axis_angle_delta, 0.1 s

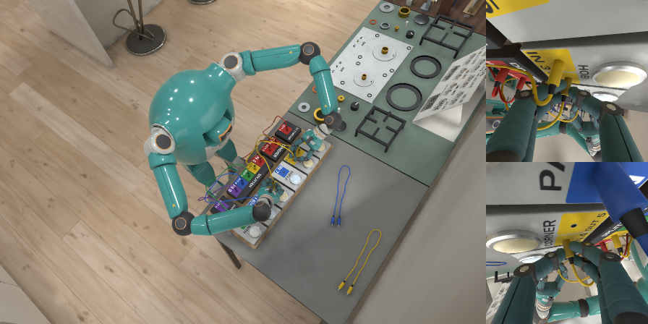R 456 -36 51, -33 71 -62, -95 -26 20, 3, tips 0 -9 145, 12 11 147, -12 11 146. L 455 121 52, -34 -66 -66, 94 -31 -17, 2, tips 0 10 144, 12 -9 146, -12 -10 147. Base. Camera 915 -516 1475, -39 30 -87, 77 62 -13

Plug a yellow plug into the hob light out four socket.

right position: 0.0 -0.1 -0.8; rotation: -0.95 0.29 0.11 0.6; gripper: 0.0; thumb: 0.0 1.6 -0.8; index: 0.0 -1.4 -0.6; middle: 0.0 -1.1 -0.4
left position: 0.0 -0.1 -0.8; rotation: 0.90 -0.36 -0.26 0.2; gripper: 0.0; thumb: 0.0 -1.5 -0.7; index: 0.0 1.2 -0.5; middle: 0.0 1.5 -0.6
base: 0.0 0.0 0.0
